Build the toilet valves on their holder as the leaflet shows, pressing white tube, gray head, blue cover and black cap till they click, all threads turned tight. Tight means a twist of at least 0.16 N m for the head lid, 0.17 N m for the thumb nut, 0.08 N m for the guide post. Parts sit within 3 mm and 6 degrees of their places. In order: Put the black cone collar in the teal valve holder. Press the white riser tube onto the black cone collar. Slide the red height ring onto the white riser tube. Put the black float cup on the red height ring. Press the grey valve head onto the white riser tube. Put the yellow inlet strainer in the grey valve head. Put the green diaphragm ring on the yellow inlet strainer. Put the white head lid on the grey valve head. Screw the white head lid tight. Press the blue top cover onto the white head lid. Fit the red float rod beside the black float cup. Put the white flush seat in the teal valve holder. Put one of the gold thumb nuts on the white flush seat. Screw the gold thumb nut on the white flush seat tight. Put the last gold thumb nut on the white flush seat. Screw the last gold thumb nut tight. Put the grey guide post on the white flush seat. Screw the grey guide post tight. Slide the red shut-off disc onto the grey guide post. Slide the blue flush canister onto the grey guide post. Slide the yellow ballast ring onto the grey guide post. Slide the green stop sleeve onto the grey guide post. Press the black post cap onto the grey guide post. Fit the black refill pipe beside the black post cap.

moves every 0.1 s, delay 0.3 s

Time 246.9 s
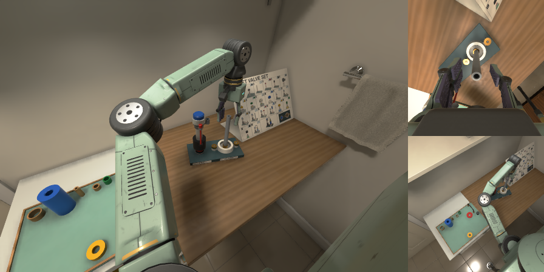C540 R522592385500600500585500447066e458557326

hold
R500499500
R500495500
R500489499
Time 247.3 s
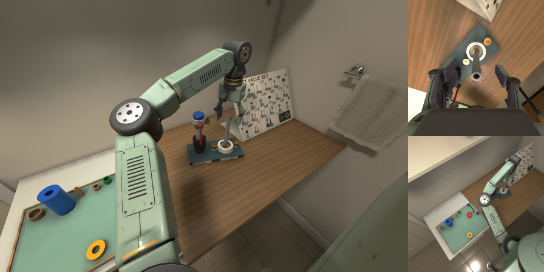C540 R522592385500600500585500447077e458557326

R499487490500498500500
R498490477500496500500
R495496464500492500500
R492502454500488500500
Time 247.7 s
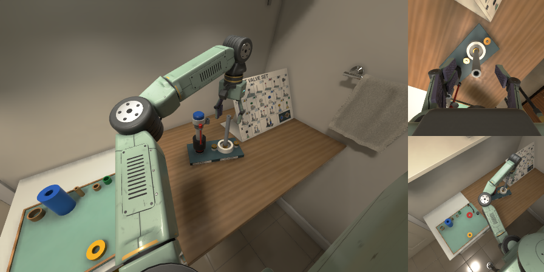C540 R522588383500600500585500448077e458555325

R487507451499484500500
R481510450499480500500
R473510455499476499500
R466510459499471499500
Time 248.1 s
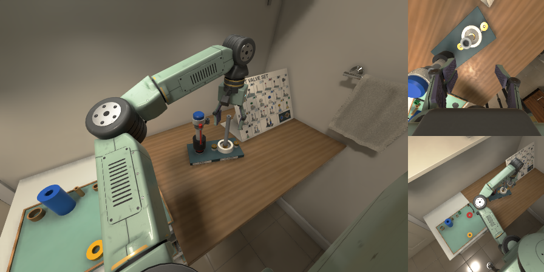C540 R519588366500600501592501462077e446554319

R459511467499468500500
R454511475499466500500
R450511483498464499500
R447511489499463499500
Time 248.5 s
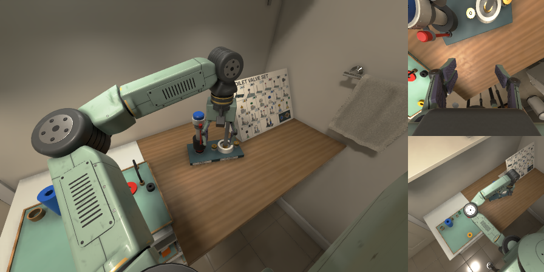C540 R506593349500600502600500501077e428554306

R446511493499463500500
R447511496499464500500
R446511499499465500500
R445510500500466500500
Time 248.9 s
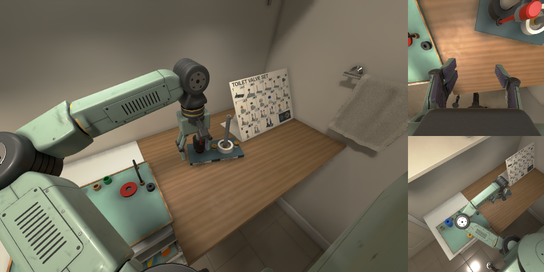C540 R484597343501600501587499550077e414555289

R447510499500467501500
R446510498500467501500
R447510496500469500500
R446511492500470500500
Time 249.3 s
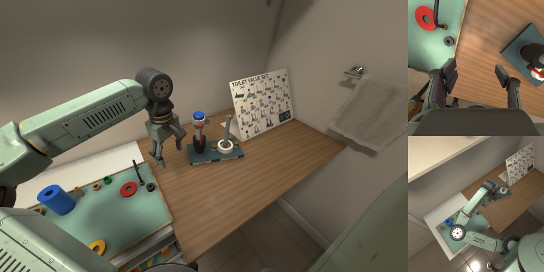C540 R462602343501600501552499586077e406556273

R450511486500472500500
R452512480500474500500
R460514477500479500500
R471516477499485501500
